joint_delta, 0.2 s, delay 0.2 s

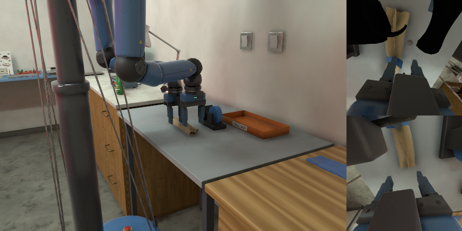R joints -23 -13 103 0 -90 -66, 330 -110 68, 0 0 -100, 100 -1 0, 66. L joints -41 -7 93 0 -86 -50, 313 15 44, 0 0 -100, -100 1 0, 42. Torso joints 845. Base. Camera -231 -1085 426, 42 86 -28, 90 -44 -2

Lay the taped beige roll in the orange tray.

L485484524501491515507 B500500500
